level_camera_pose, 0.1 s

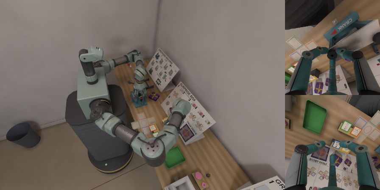R 230 788 413, 0 100 0, -29 0 96, 44, tips 0 -30 146, 26 15 147, -26 15 147. L 10 854 767, 0 100 1, -27 -1 96, 25, tips 0 19 147, 18 -10 147, -19 -11 147. Base. Camera 1008, 3 75 66, 100 -4 0
R558697353500600500471500596044t500500500i500500500m500500500 L503713442500600501473499596025t500500500i500500500m500500500 B500500500

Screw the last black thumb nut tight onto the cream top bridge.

Rt500501500 L502714442500600501521499598009t500494497i491505495m512506495
